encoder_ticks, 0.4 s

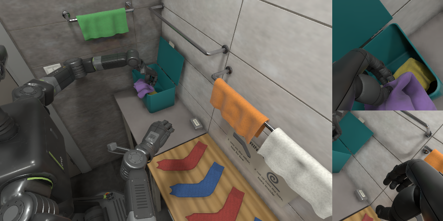R joints 102 58 -105 137 -160 40 -100, 426 -69 1145, 45 35 -82, 65 51 57, 41, tips 14 19 124, 21 75 126, 4 75 126, -13 76 122, -28 77 109. L joints 67 56 -61 80 64 -68 22, 571 388 1009, -10 1 -99, -99 -1 10, 3, tips 9 -39 123, 21 -56 126, 4 -58 125, -13 -50 121, -28 -52 109. Torso joints 371. Base. Camera 250 -476 1755, 30 61 -73, 90 -44 0
3211,2711,855,3609,228,2507,913,41,14,19,124,21,75,126,4,75,126,-13,76,122,-28,77,109,2811,2688,1352,2963,2780,1279,2297,3,9,-39,123,21,-56,126,4,-58,125,-13,-50,121,-28,-52,109,371,0,0,2048

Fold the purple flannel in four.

3211,2711,855,3609,228,2507,913,41,15,19,124,21,75,125,4,75,125,-13,76,122,-28,78,109,2811,2680,1351,2949,2779,1280,2293,0,17,-57,116,20,-44,122,4,-52,123,-13,-51,121,-28,-52,109,371,0,0,2048
